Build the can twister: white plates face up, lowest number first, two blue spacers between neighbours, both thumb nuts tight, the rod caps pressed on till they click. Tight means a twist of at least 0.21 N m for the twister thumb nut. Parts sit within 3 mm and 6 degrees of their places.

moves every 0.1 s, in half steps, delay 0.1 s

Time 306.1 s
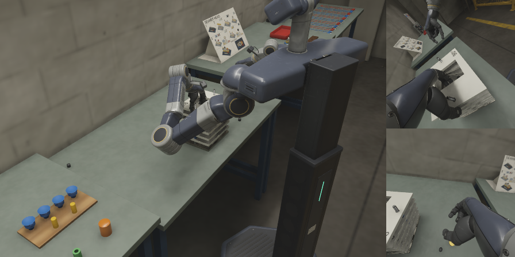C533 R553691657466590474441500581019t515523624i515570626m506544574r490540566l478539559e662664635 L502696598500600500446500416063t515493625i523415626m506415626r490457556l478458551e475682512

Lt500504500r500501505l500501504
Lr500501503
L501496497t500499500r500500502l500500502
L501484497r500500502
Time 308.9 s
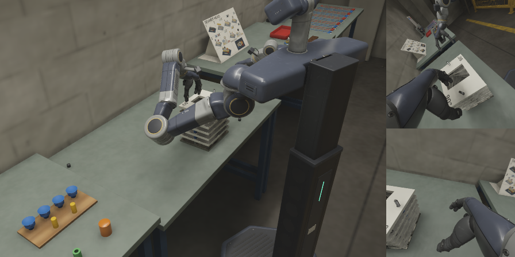C533 R554693658471592474432499573084t515496624i523594625m506597625r490540566l478539559e662665635 L496678594500600500445500416063t515492625i523414626m506416626r490460566l479461559e469672512

R510548511518436490500t500512500i500488500m500488500 L447504556500508500500t500492500i500504500e492478539
R510548509520432489500t500513500i500489500m500488500 L436518566500512500500t500498500i500505500e495478546
R510546509520434489500t500507500i500499500 L431536572500514500500t500497500e500484555
R511552509520436495500t501508500i500497500r500500499 L440560565503514501500m500502499e507498551
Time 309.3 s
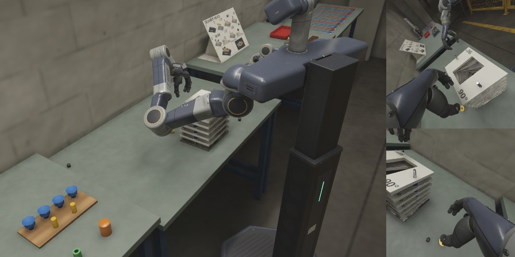C533 R556703661489596475408499539057t515510624i523581626m506584625r490540566l478539559e658667637 L486680606500600499440499420048t515484625i523421626m506423626r490460566l479461559e468668521

R516558509522436501500t500501500i500496500m500497500 L450582553503512501500t500490498i500505499m500505498r500500498l500500498
R518560511522436503500t500503500m500496500 L463600536501512502500t500499500i500501500m500499500r500500501l500500501
R516556509522436503500t500509499i500496499m500494499 L476608523501512502500m500498501r500500501l500500501
R513556508520440502500t500502500i500499500m500498500e467510509 L483612518503512501500l500500501
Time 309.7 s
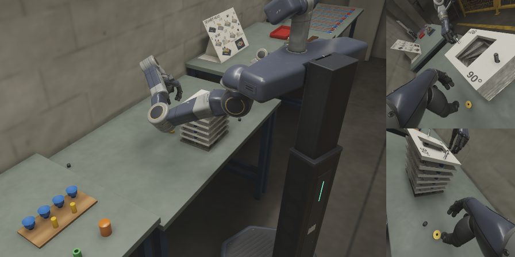C533 R560718664499599490401498484046t515516624i523577626m506577625r490540566l478539559e653671638 L473701619500600499432499427040t515480624i523425625m506425625r490460566l479461559e471670530

R510556505517448501500t500507499i500496499m500496499e470506510 L484608516503512501500
R508550504511468501500t500497500i500501500m500501500e478512503 L487596511500508500500
R504540501e487514498 L492580507500506500500
R502522499m500502501 L497556503
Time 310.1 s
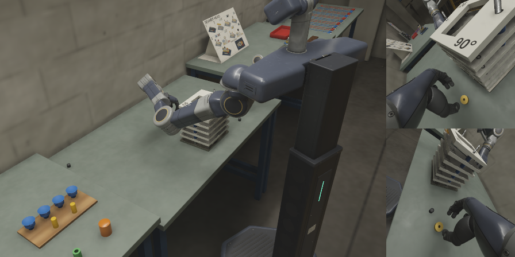C533 R562728666500600499411500455037t515522624i523574625m506574624r490540566l478539559e647674639 L470721622500600499427500432043t515482625i523424626m506424626r490460566l479461560e475676536

L500536500
L501518497
L501506497
hold
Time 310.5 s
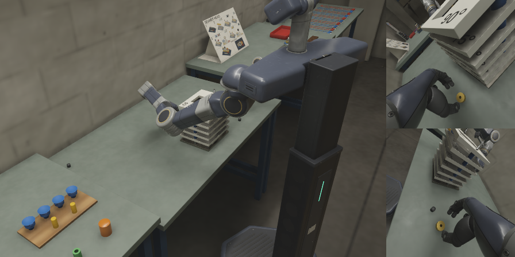C533 R562731666500600500411500455043t515518624i523576625m506576625r490540566l478539559e647675638 L470731623500600500426500433043t515482625i523424626m506424626r490460566l479461560e478679538

R501498497
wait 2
R501514497 L501514497
R499532498 L501532497
R499540498501500502500 L502540499
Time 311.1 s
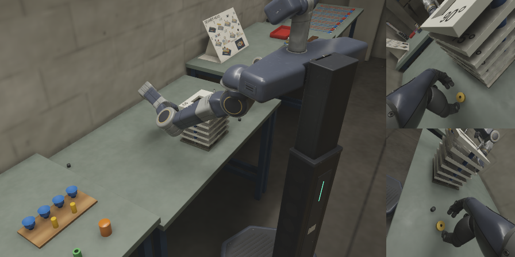C533 R562732666500600500411500455043t515518624i523576625m506576625r490540566l478539559e647676638 L470732623500600500426500433043t515482625i523424626m506424626r490460566l479461560e478679538

R499540498 L502540499
R501534497 L501534497503500501500e504504507
R501526497 L501526497
R501516497 L501516497
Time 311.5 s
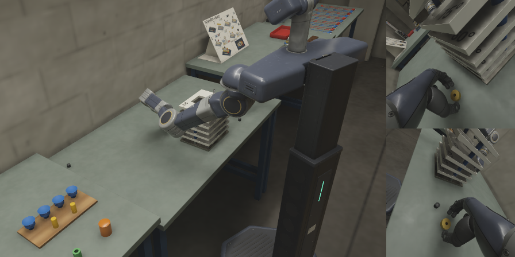C533 R562741666499600500411499455043t515518624i523576625m506576625r490540566l478539559e645680636 L470741623500600500426500433043t515482625i523424626m506424626r490460566l479461560e480681539

R501508497 L501508497
hold
hold
hold
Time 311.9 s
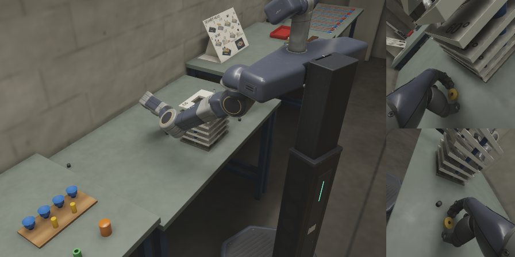C533 R562744666499600500411499455043t515518624i523576625m506576625r490540566l478539559e644681635 L470744623500600501426500433043t515482625i523424626m506424626r490460566l479461560e480682539

Rt500505501i500496501m500495500 Lt500494500i500506500m500505500
hold
Rt500505500i500495500m500495500 Lt500494500i500506500m500506500
Rt500506500i500493500m500495500 Lt500495500i500507500m500506500
R499500498t500506500i500493500m500495500 Lt500495500i500506500m500506500
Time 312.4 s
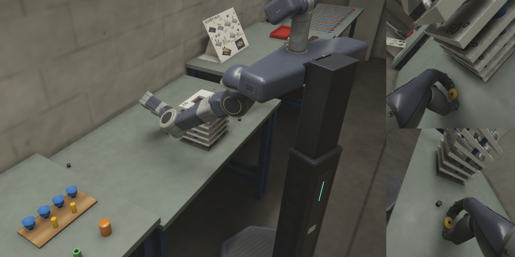C533 R562743666500600500411500455035t515522625i523572626m506571625r490540566l478539559e645681635 L470743623500600501426500433033t515477625i523430626m506429626r490460566l479461560e480682539

Ri500494500m500495500 Lt500495500i500507500m500506500
Rt500506500i500493500m500495500 Lt500499500i500502500m500506500
Rt500502500i500498500m500495500 L501500497t500498499i500503499m500501499
Rt500501499m500494500 Lt500491497i499506498m500503498r500500499l500500499
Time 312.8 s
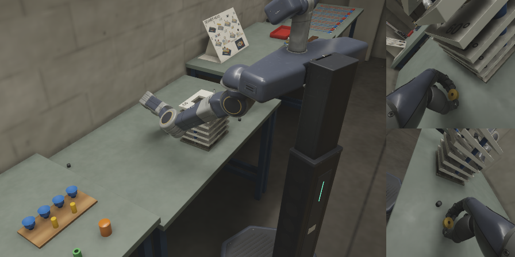C533 R562743666500600500411500455024t515526625i524565626m506564626r490540566l478539559e644681636 L470743623500600501426500433025t515475625i524435626m506436626r490460566l479461560e480682539

Rt500508498i500495498m500498499 Lt501483496i499508498m500505498r500500497l501500497
Rt501515496i499491497m500496497r500501498l501501498 Lt502480494i499510497m500508497
Rt501520495i499490497m500494497r500500497 Lt502481495r500500497l501500497
R501490497t501518496i499491498m500495498r500500497l501501497 L501488497r500500497l501500497
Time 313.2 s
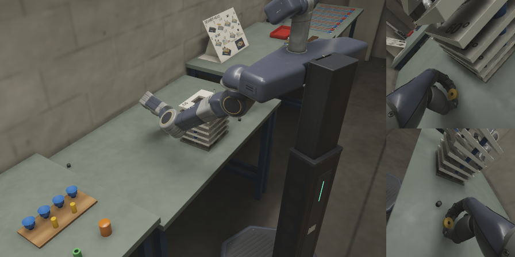C533 R562744666500600500411500455022t515526625i524563626m506563625r490540565l479539558e644681636 L470744623500600501426500433022t515472624i524436626m507435625r490460564l479461557e480682539

R501470497t502519495m500494497r500500497 L501468497i498510497r500500497
R499452496i498489497r500500497l500500498e506476513 L501450497r500500497l500500498
R496442493500498500500t502517495r500500497l500500498 L503440495500498500500
R489436487500494500500r500500497l500500498 L506428494500486500500r500499497l500499498
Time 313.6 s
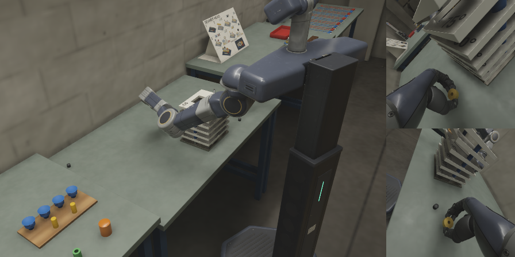C533 R561736666500600500411500455021t515528625i525564626m506563625r490540561l479540555e646679637 L470736623500600501426500433022t515472624i525436626m507436625r490460560l479461554e479681538

R477430476500484500500 L509414490500468500500
R463420464500476500500r500501498l500501498e470462529 L514400485500454500500e480494446
R453410455500472500500e459452535 L517386482499444498500r499499498l500499499e478486446
R449404448500468500500e448450534 L523378480499436498500e479478456
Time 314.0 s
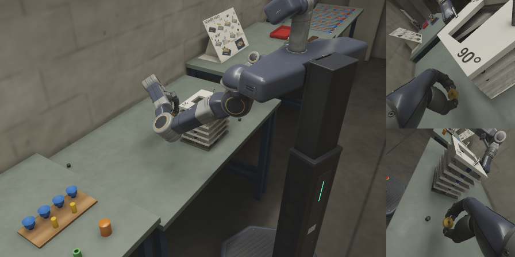C533 R555720660500600500418500443021t515527625i525564626m506563625r490541558l478541553e644672641 L472716621499600500446500416022t515472624i525436626m507436625r491459558l479460552e475680528

R445404445500466500500t503517495r500501498l500501499e437448532 L526376478499434498500
R443406445500466500500 L533384472499434498500t503482495r500498499l500499499
R440410442500468500500t503518495r499501499l500501499 L542400462499432498500
R437416439499468498500r499502499 L559420450499434498500
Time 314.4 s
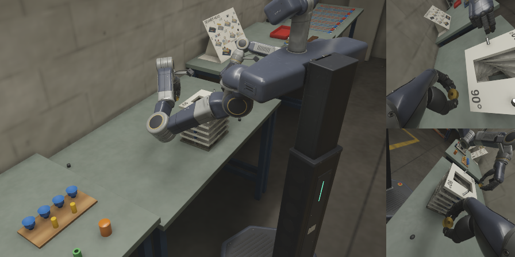C533 R542699648500600500435500424021t515527625i525564626m506563625r490542556l478542551e631661648 L478690615500600500494500400022t516472624i525436626m507436625r490458556l478458551e471674520

R434422436499468498500e407452506 L577442434499434498500
R435430438500472500500e409452499 L583464428500438500500
R443442443501474502500e420460493 L578482431498446501500e493480523
R461468458501480502500t503519495i497488496 L560502448497462499500e491472518
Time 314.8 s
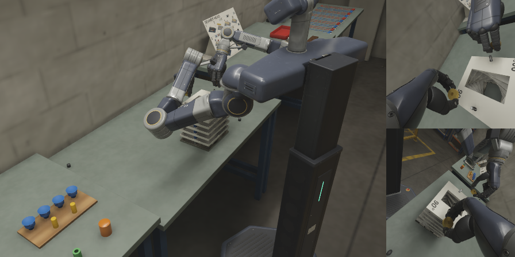C533 R529684636501600500452501412021t515527625i525564626m506563625r490543556l478542551e612650650 L492679603500600501536501407022t516472624i525436626m507436625r490457556l478458551e468669519

R480500477500490500500 L535520473497480499500e489478498
R491516492 L516524490
R497514497 L507514496
L503506497
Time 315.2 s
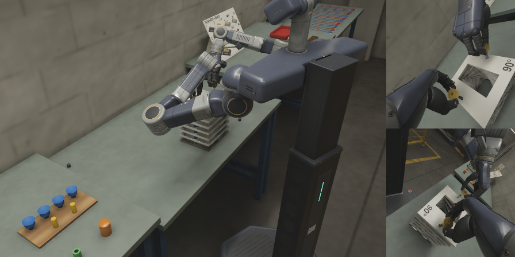C533 R523683631500600501461501408021t516527625i524564626m506563625r490543556l478542551e604648648 L500683596500600500553500415022t516472624i525436626m507436625r490457556l478458551e467665520

hold
hold
hold
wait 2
R504500499500498500500
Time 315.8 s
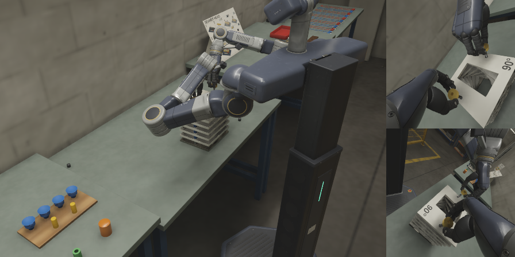C533 R523683630500600501461501408021t516527625i524564626m506563625r490543556l478542551e604649648 L500683595500600500552500415022t516472624i525436626m507436625r490457556l478458551e467666520

Rt501519494m499494498 L504498501
R501498497
hold
hold
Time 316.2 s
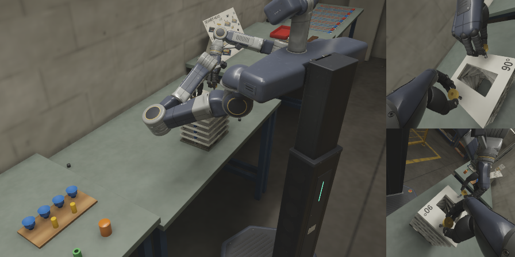C533 R523683630500600500461501408021t515528625i523564626m506563625r490543556l478542551e603649648 L500683596500600500552500415022t516472624i525436626m507436625r490457556l478458551e467666520

hold
R504506501 L501508497500498500500
R504514501499502503500 L501516496
R504514499 L501514496
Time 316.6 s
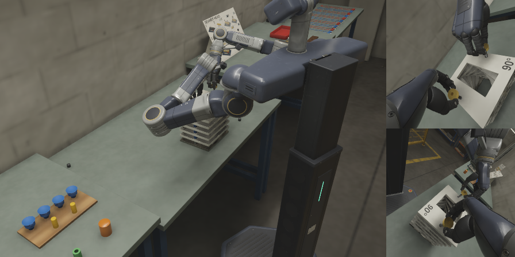C533 R523684630500600501461501408021t515528625i523564626m505563625r490543556l478542551e604649648 L500684596500600500553500415022t516472624i525436626m507436625r490457556l478458551e467666520

R504510499 L501508497
R504510499 L502508499
R502510499 L502510499
hold
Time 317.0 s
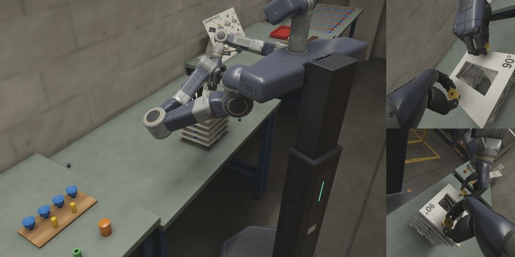C533 R523687631499600500461500408021t515528625i523564626m505563625r490543556l478542551e605651648 L500687595500600500553500415022t516472624i525436626m507436625r490457556l478458551e468668518

R501500497
hold
hold
R502508499t502522493i498485495m500492497 L502508499t502479494i497513496m499510496
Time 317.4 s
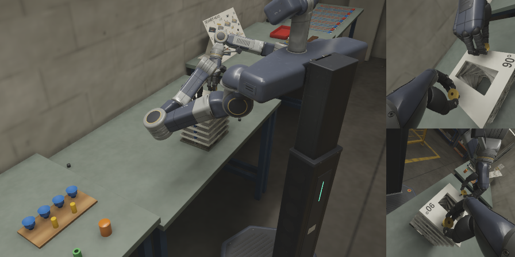C533 R523688631499600500461500408021t515528625i523564626m505563625r490543556l478542551e605652648 L500688595500600500553500415022t516472624i525436626m507436625r490457556l478458551e468669518

R504518499t504533486i497480492m500486494r500500501 L502518499t503468487i497518493m499516493r500500501l500500501
R504522499501500497500t504536484i497478491m500485493 L503520497t504465485i497520492m499517492
R501518497501504497500t505537484 L503518497502504499500t504464484i496520492m499517492
R501510497500528500500i497477491r500500499e525506504 L502510499502530499500m499517492r500500499l500500499
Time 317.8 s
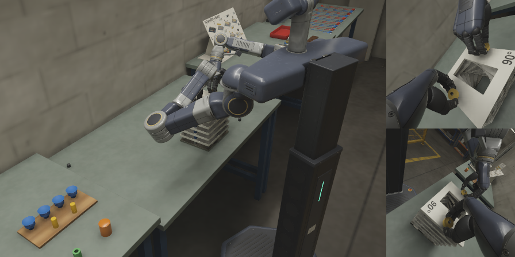C533 R523691631500600500460500408019t515529624i524564626m506563625r490543556l478542551e605653648 L500692595500600500553500415020t516471624i526437625m506437625r490457557l478458552e469671516

R504502499500554500500i496478491e554506509 L502502499500556500500
R504502499500568500500 L502502499500566500500
R502502499500570500500 L502502499500568500500
R502502499500568500500e553492505 L502502499500570500500e502498470
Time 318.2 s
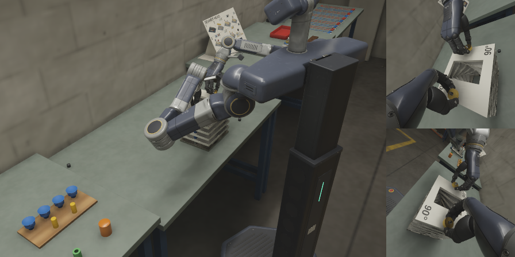C533 R523692630501600500427501431019t513528624i523563626m506562625r490543556l478542551e614655649 L500692595500600500515500401020t518472624i523436626m506437625r490457556l478458551e470673507

R502502499501564502500 L502502499500566500500
R502502499501540502500 L502502499502540499500
R502502499500514500500 Lt500464484i498521492
L502502499499502498500
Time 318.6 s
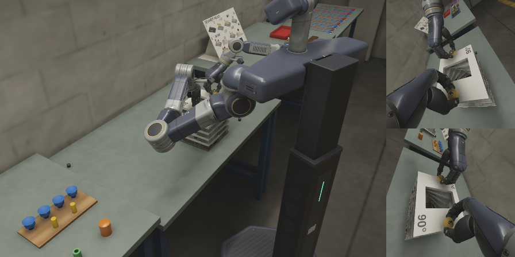C533 R523692631500600500407500462019t513528624i523563626m506562625r490543556l478542551e622653650 L500692596500600501478501402020t518472624i523436626m506437625r490457556l478458551e470672503

R502502499500500500500
hold
Rt506529489i499483494m500489495 Lt501472490i497515495m500512495
Rt502510498i500494499m500496499 Lt501490498i499505499m500504499
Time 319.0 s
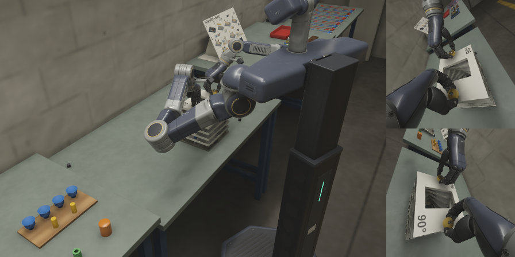C533 R523692631500600500407500463019t513528624i523563626m506562625r490543556l478542551e622653650 L500692595501600500478501402020t516471624i525437625m506437625r490457556l478458551e470672503

Rt500499500i499501500m500501500 Lt501501500i500499500m500499500
Rt499498500i499502500m500502500 Lt501502500i500498500m500498500
Rt499497500i499503500m500503500 Lt501502500i500497500m500497500
Rt500497500i499504500m500504500 Lt500503500i500496500m500496500
Rt501493499i500508499m500509500r500498504l501498503 Lt499507500i499492500m500492500r500502504l501502504
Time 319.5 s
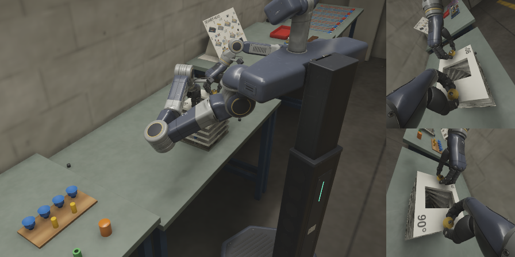C533 R523693631500600500407500463025t513525625i523566626m506565625r490543556l478542551e622653650 L500692596501600500478500402026t517475625i525434626m506434625r490457556l478458551e470673503

Rt501495499m500507500r500499504l500499503 Lt499505500m500494500r500501504l500501503
Rt501497500i501504500r500498507l500499504 Li499496500r500502507l501502506
Rt501500500l500499502 Lt499500500l500501503
R497500499r500500503l500500502 L504500501r500500504l500500503
